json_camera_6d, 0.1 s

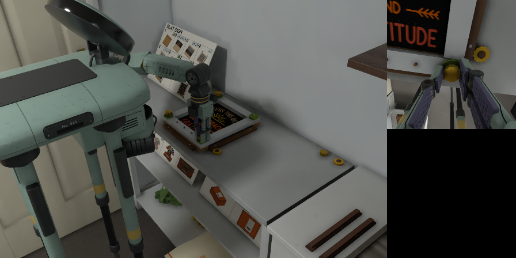R 30 21 1393, 5 83 55, 69 37 -62, 27. Base. Camera 848, -5 -83 -55
{"arm": {"position": [0.030, 0.021, 1.393], "rotation": [0.718, -0.412, 0.562, 0.695, 0.365, -0.620], "gripper": 0.027}, "base": [0.000, 0.000, 0.000]}

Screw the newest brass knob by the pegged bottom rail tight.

{"arm": {"position": [0.030, 0.021, 1.393], "rotation": [0.952, -0.205, 0.226, 0.301, 0.510, -0.806], "gripper": 0.017}, "base": [0.000, 0.000, 0.000]}
